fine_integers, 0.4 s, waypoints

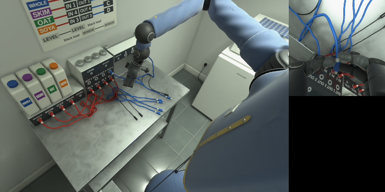R 693 -173 153, 30 3 -95, -52 84 -13, 5, tips 0 -14 158, 15 11 159, -15 16 160. Base. Camera 244 391 898, 31 -55 -77, -80 -59 10
69262,-17318,15311,-8031,27268,-749,493,0,-1420,15826,1517,1093,15853,-1517,1553,16007,0,0,0

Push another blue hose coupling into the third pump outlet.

75423,-14197,14440,-598,29128,-2521,0,0,-354,15176,1517,500,15531,-1517,436,15478,8,5,6
